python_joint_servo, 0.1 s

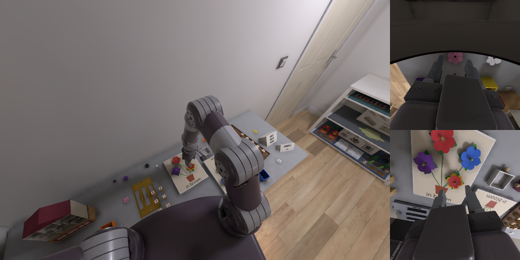R joints -12 31 36 96 1 17 -33, 402 -114 111, -1 0 -100, 70 -72 -1, 49. L joints 95 68 24 45 0 43 0, 10 706 43, -1 0 -100, 100 8 -1, 53. Torso joints 816. Base. Head -17 50. Camera 15 -20 868, 62 -19 -76, -30 -96 0
right.servo_j([-0.207, 0.542, 0.631, 1.684, 0.020, 0.293, -0.581])
right.gripper.move(0.049)
left.servo_j([1.666, 1.187, 0.414, 0.778, -0.008, 0.758, -0.008])
left.gripper.move(0.053)
torso.move(0.816)
base.move(0.000, 0.000, 0.000)
head.move(-0.300, 0.869)

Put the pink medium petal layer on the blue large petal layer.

left.servo_j([1.666, 1.204, 0.412, 0.768, -0.006, 0.746, 0.130])
head.move(-0.298, 0.869)
